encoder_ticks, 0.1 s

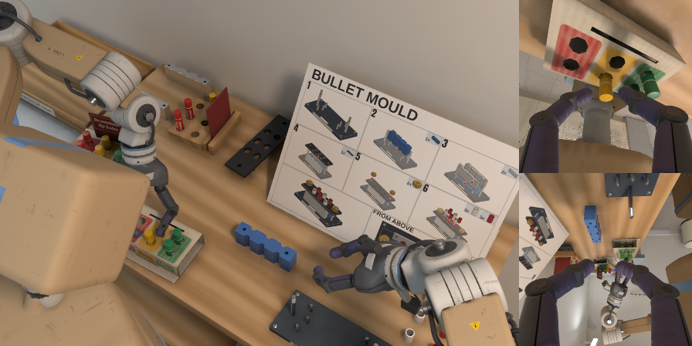R joints 124 51 -119 110 -32 40 -13, 380 -141 174, -6 74 -67, -100 -7 0, 24, tips 0 -21 146, 0 20 147. L joints 116 42 -109 127 -61 32 -47, 254 183 72, -30 -28 -91, 69 -72 -1, 28, tips 0 23 146, 0 -22 147. Torso joints 469. Base. Camera -34 -427 1009, 44 46 -77, 70 -71 -3
3461,2624,699,3295,1685,2508,1895,24,0,-21,146,0,20,147,3365,2527,810,3490,1355,2409,1518,28,0,23,146,0,-22,147,469,0,0,2048

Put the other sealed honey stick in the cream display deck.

3461,2624,699,3295,1686,2508,1896,24,0,-21,146,0,20,147,3406,2550,826,3461,1326,2462,1529,29,0,23,146,0,-23,147,469,0,0,2048
